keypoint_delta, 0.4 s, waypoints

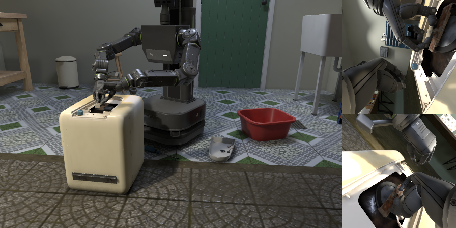R -332 380 1295, 0 100 0, 10 0 -99, 11, tips 14 23 91, 14 56 92, 5 37 63, -8 33 56, -18 33 50. L -312 328 1171, -44 68 -59, 89 41 -20, 2, tips 12 -32 105, 20 -47 105, 5 -47 105, -8 -34 55, -18 -33 50. Base. Camera 779, 0 31 95, 100 0 0

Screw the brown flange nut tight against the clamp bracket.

R500510500500501505501501496t500500500i500500500m500500500r500500500l500500500 L499499500505503500497500502t500500500i500499501m500500500r500500499l500500500 B500500500
